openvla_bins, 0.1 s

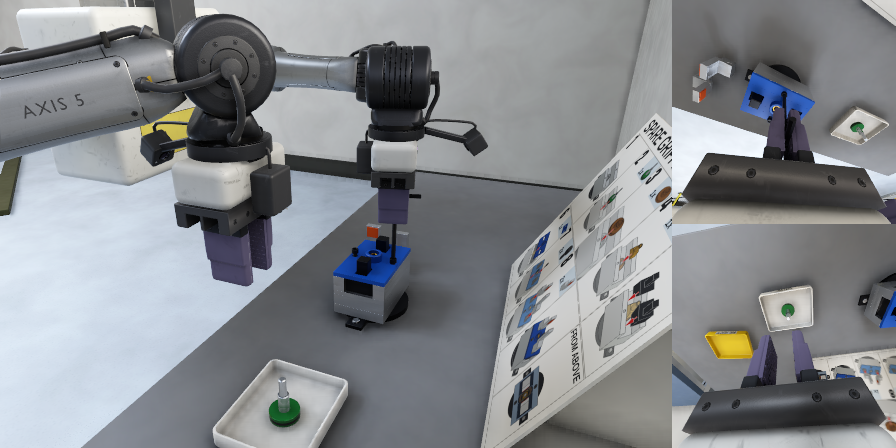R -87 34 437, 1 92 40, 40 -37 84, 22. L 77 -16 633, 2 92 40, -16 40 -90, 5. Base. Camera 390, -2 -92 -40

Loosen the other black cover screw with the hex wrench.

128 128 128 128 128 128 61 129 128 128 127 119 124 0 128 128 128
